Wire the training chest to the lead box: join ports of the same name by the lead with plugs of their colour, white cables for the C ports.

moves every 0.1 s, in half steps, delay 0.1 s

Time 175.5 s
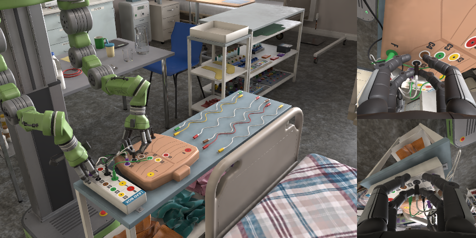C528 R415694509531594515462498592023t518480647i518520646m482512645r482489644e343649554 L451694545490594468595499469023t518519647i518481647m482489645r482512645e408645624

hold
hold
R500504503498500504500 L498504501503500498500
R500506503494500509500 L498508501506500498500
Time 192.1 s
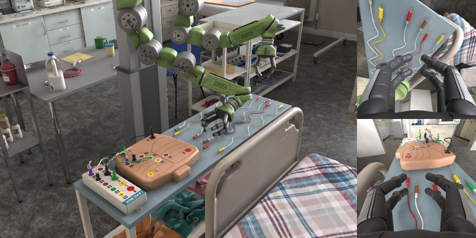C528 R527698591433534434430500571038t518473647i518527646m482527646r482473646e502641645 L603670675489594467595500469017t518517647i518484647m482483646r482517647e539635719

R489510488500504500500t500503500i500498500m500498500r500502500
R481522479499508498500t500508500i500492500m500492500r500508500
R482524483499508498500t500504499i500495499m500495499r500505499
R487524490t500517494i500475491m500475491r500525491
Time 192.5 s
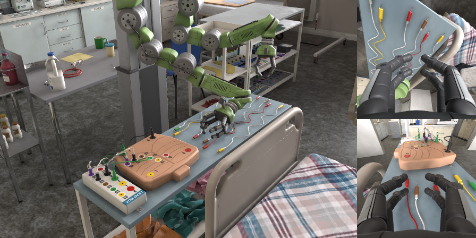C528 R525700588431534436432500573032t518476647i518525646m482524646r482475646e502642643 L603670675489594467595500469017t518517647i518484647m482483646r482517647e539635719

R492520493t500504500i500497500m500498500r500503500
R496518498i500500502m500500502r500500502
R496512501t500504499i500493499m500493499r500507499
R497506502t500521490i500469484m500469484r500530484
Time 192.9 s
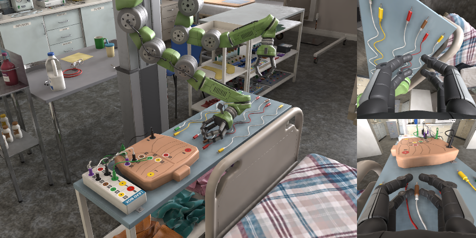C528 R524705587430534437433500575014t518484646i518515645m482515645r482485645e504644641 L603670675489594467595500469017t518517647i518484647m482483646r482517647e539635719

R497502500t500527485i500463476m500463476r500537476
Rt500491504i500513505m500507503r500494503
Ri500514506m500508504r500492504
Rm500509504r500491504
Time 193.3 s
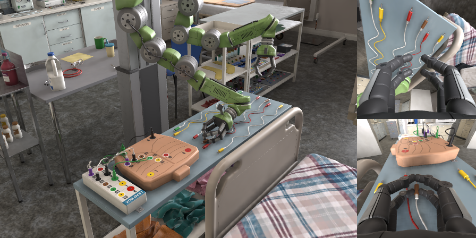C528 R524706587430534437433501575000t518490644i518506643m482512645r482488645e504644641 L603670675490594467595500469017t518517647i518484647m482483646r482517647e539635719

Rt500494502i500504503m500504502r500497502
Ri500505500m500480490r500521490
Ri500504500r500522489
Rt500499500r499518491
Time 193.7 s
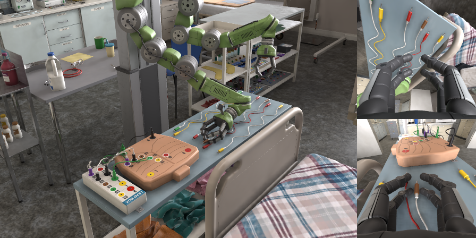C528 R524706587430534437433501574019t518481647i518517647m482511645r482488645e504644641 L603670675489594467595500469017t518517647i518484647m482483646r482517647e539635719

Rm499484492r499517492
Rm499484492r499517492
Rm499484492r499517492
Rm499484493r499517493
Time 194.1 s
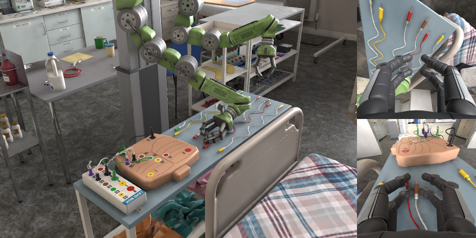C528 R524706587430534437433501574022t518481647i518519647m482511645r482489645e504644641 L603670675489594467595500469017t518517647i518484647m482483646r482517647e539635719

hold
hold
R496480501503502498500 L494506495514504492500t500503500i500496500m500497500r500503500
R496458501507504492500 L490516490527508482500t500509500i500491500m500491500r500509500
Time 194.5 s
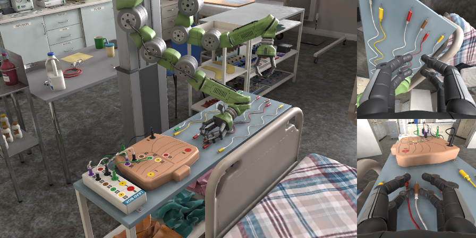C528 R524705587430534437433500575022t518481647i518519647m482511645r482489645e503644642 L603670675490594469595500469017t518517647i518483647m482483646r482517647e539635718

R493446498514504479500e448496502 L485522484536512478500t500510500i500490500m500490500r500510500
R490444497520506467500 L482524483541512474500r500507500
R489446498524510459500 L482524483544512472500
R490448497526510458500 L482528483544512472500
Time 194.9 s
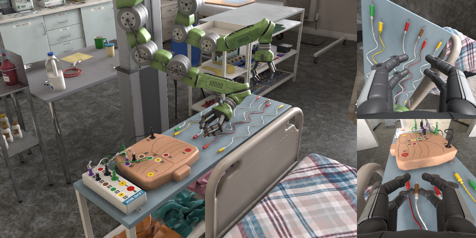C528 R524696587435551444436503577022t518481647i518519647m482511645r482489645e493643642 L601675673503600492592494461036t518526647i518474647m482474646r482526647e536639714

R493446498526510458500 L485528481544514472500
R493448498528510458500 L485530481544514472500
R493452498528510458500e457474487 L484532482544514472500
R493452498527510457500e459470489 L481532482544512472500
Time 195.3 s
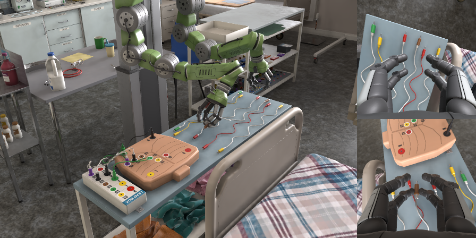C528 R523684587457583464444507583022t518481647i518519647m482511645r482489645e478639640 L598682670528592527585490448038t518527647i518473647m482473646r482527647e530648707

R492452499527510457500e460472488 L481532482542512473500
R490454497527510457500e459478489 L482532483542514473500
R486460491530510454500e459494486 L481534482544514472500e485514471
R477468483532510450500e479500489 L481536482544514472500e487510470
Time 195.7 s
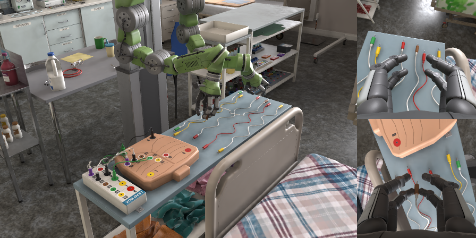C528 R522676587482597482452507587022t518481647i518519647m482511645r482489645e471635639 L595688666547574548578491438038t518527647i518473647m482473646r482527647e527652702

R468478474531510451500 L484534482541512474500
R464490469529510455500 L485530487535512476500
R468494471524508462500 L487524490528510481500
R475494481518506471500 L491522494520506487500
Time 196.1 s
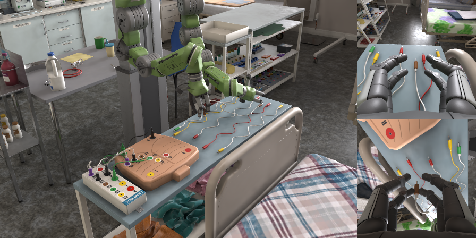C528 R517671582518598505461502592022t518481647i518519647m482511645r482489645e461638635 L592695663564545562570497429038t518527647i518473647m482473646r482527647e525655695

R487496493511502484500 L496510498510504493500
R497498500504500495500 L498502501503502498500
hold
hold
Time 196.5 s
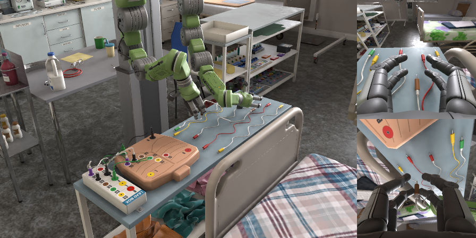C528 R514670579532594513463499593022t518481647i518519647m482511645r482489645e458640633 L591697661569534564568500427038t518527647i518473647m482473646r482527647e524655692

hold
hold
hold
R501498504
hold
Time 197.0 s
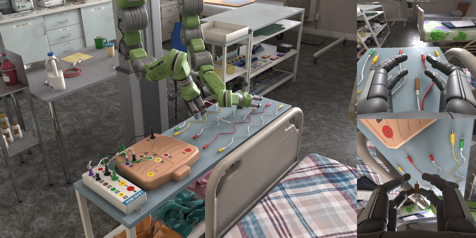C528 R514670579532594513463499593022t518481647i518519647m482511645r482489645e458640633 L591697661569534564568500427038t518527647i518473647m482473646r482527647e524655692

hold
hold
L490512490500496500500t500494500i500506500m500505500r500494500
L481522479500492500500t500489500m500510500r500490500
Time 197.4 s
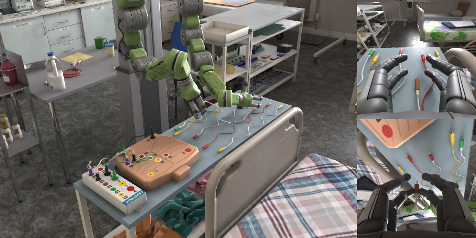C528 R514670579532594513463499593022t518481647i518519647m482511645r482489645e458640633 L590699660568534565569500427036t518526647i518474647m482474646r482526647e525655690

L483524481500494500500t500495500i500506500m500506500r500495500
L487522487500496500500t500495500i500506500m500505500r500494500
L494520495t500496499i500506499m500505499r500495499
L498518501t500486495i500519492m500519493r500480492
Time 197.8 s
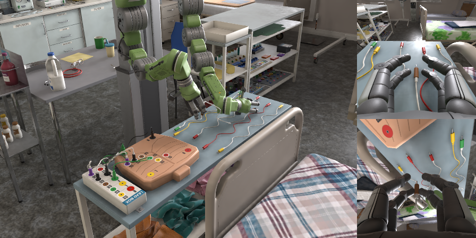C528 R514670579532594513463499593022t518481647i518519647m482511645r482489645e458640633 L588704657566534567571500430019t518517646i518482647m482482646r482518647e526652683

L500514503498500501500t500498499i500504499m500503499r500497499
L500506503t500503502i500497502m500497502r500504502
R500500503 Lm500495503r500506503
Lm500495502r500506502
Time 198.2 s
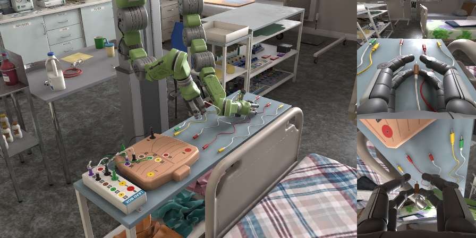C528 R514670579532594513463499593022t518481647i518519647m482511645r482489645e458640633 L588705657566534567571500430012t518515646i518486646m482486645r482513645e526652682

Lt500501500
Lr500505502
Lt500502500i500498500m500500501r500500501
Lt500503500i500496500m500521490r500479490
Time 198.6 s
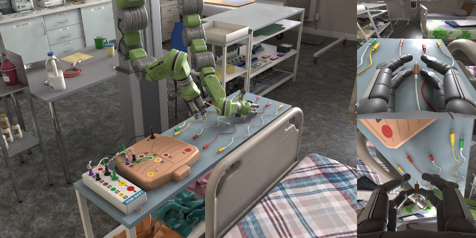C528 R514670579532594513463499593022t518481647i518519647m482511645r482489645e458640633 L588705657566534567571500430016t518516647i518484647m482484646r482516646e526652682

Lt500503500
Lm499516492r499484492
Lm499515493r499485493
Lm499515493r499485493
Lm499515493r498485493
Lm499515493r498485493
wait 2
R501498504 L501476504494498505500
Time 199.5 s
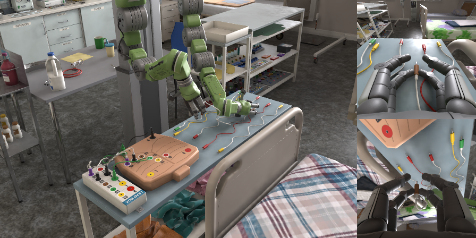C528 R514670579532594513463499593022t518481647i518519647m482511645r482489645e458640633 L588705657566534567571500430023t518520647i518480647m482489644r482511645e526652682

R502498509 L502450506484496509500
R501496512 L502442509472492516500
R501498512 L503448513460488523500
R500498510 L504450512450486530500
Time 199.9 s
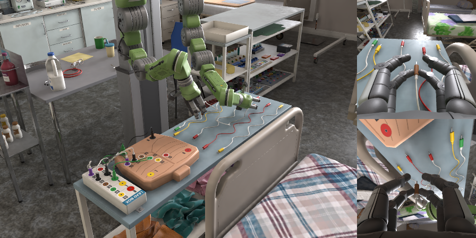C528 R515670580532594513463499593022t518481647i518519647m482511645r482489645e458640634 L588698657561547564574497432024t518520647i518480647m482489644r482511645e525652689

R500498507 L507450512447484533500
R502498506 L506450511445484534500
R502498509 L504452512444484532500
L503454513444484532500
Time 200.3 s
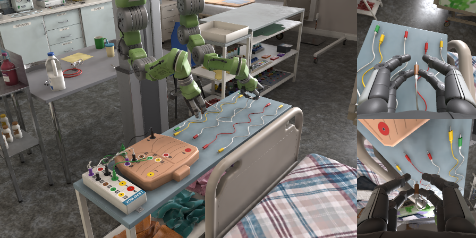C528 R515670582532594513463499593022t518481647i518519647m482511645r482489645e458641635 L588687659536585539583491445024t518520647i518480647m482489644r482511645e528646702

R500498507 L501456512447486533500
R500498507 L500458510445486534500
R500500507 L500460510445484534500
L499462508449486532500
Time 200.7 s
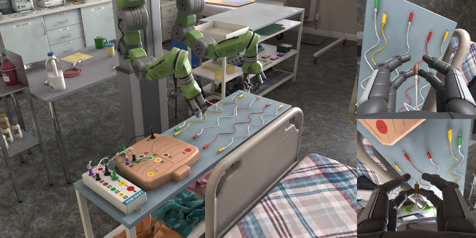C528 R515670583532594513463499593022t518481647i518519647m482511645r482489645e458641635 L588678660509600502591492459024t518520647i518480647m482489644r482511645e530639711

R499498506 L498466507453488528500
R499498506 L499474506464490522500
R499498506 L498480504475494517500
L498490501484496509500
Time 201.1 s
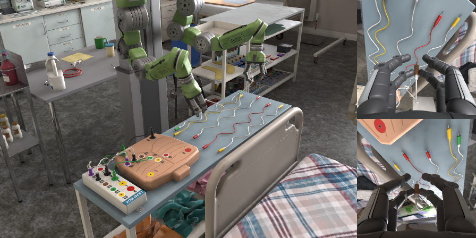C528 R516670584532594513463499593022t518481647i518519647m482511645r482489645e458641636 L588671661491595471595499468024t518520647i518480647m482489644r482511645e531636717

L498498501
hold
hold
hold
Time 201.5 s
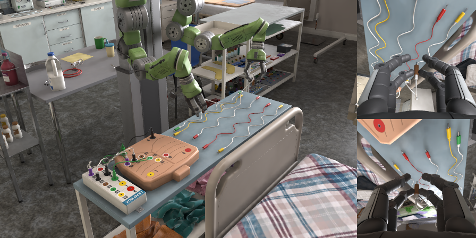C528 R516670584532594513463499593022t518481647i518519647m482511645r482489645e458641636 L587670661489594467595500469024t518520647i518480647m482489644r482511645e531637717

hold
L498500501
L496500501
hold
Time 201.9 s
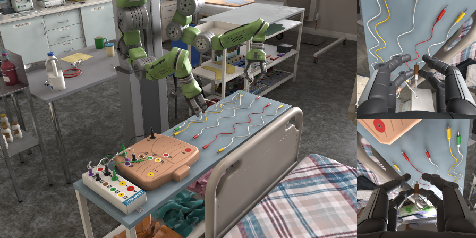C528 R516670584532594513463499593022t518481647i518519647m482511645r482489645e458641636 L587670661489594467595500469024t518520647i518480647m482489644r482511645e530637717

L498500501
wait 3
B499498500
B498494500
B497487500
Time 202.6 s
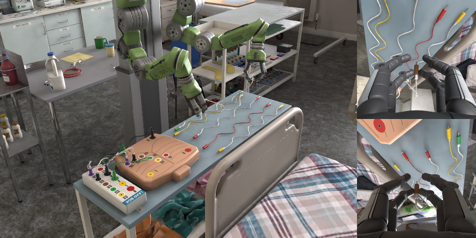C528 R515670584531594513463499593022t518481647i518519647m482511645r482489645e456641635 L587671660489594467595500469024t518520647i518480647m482489644r482511645e529637717

R494500499499500498500 B495480500
B492473500
R492500496 B490467499
B489461499
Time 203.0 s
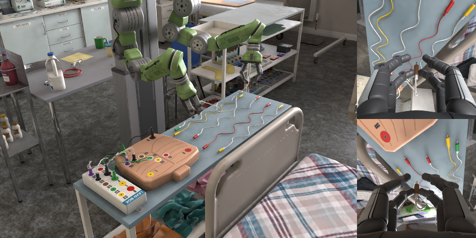C528 R507670579532594512463500593022t518481647i518519647m482511645r482489645e446641629 L579671655489594467595500469024t518520647i518480647m482489644r482511645e519637711

B488456500
B487451500
B485447500
R497500500 B484443500
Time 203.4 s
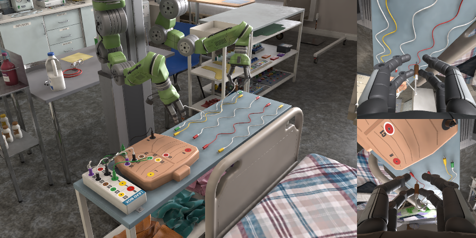C528 R489670568532594512463500593022t518481647i518519647m482511645r482489645e428641618 L560671644489594467595500469024t518520647i518480647m482489644r482511645e501637699

B483440499
B482438499
B482436499
B482435500
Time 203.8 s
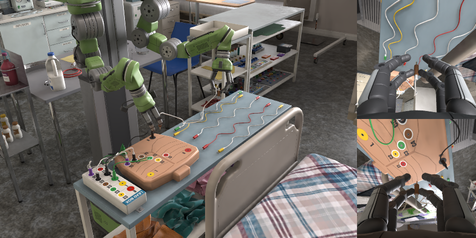C528 R464670553532594512463500593022t518481647i518519647m482511645r482489645e403641603 L536670629489594467595500469024t518520647i518480647m482489644r482511645e476637684

B482435500
B482435500
B482436499
B482438499
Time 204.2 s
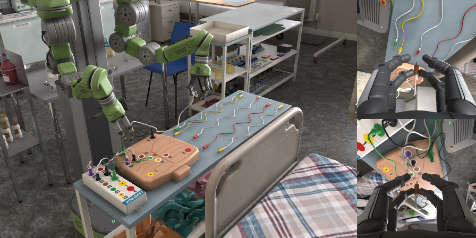C528 R442670539532594512463500593022t518481647i518519647m482511645r482489645e384641591 L514670615489594467595500469024t518520647i518480647m482489644r482511645e457637672

B483441499
B485445500
B486449500
B487453500
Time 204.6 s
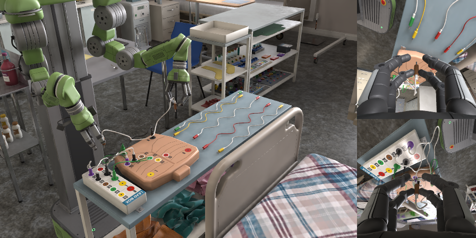C528 R415670524532594513464500593022t518481647i518519647m482511645r482489645e355641574 L487670600489594467595500469024t518520647i518480647m482489644r482511645e429637655

B488458499
B490463499
B491469500
B493476500
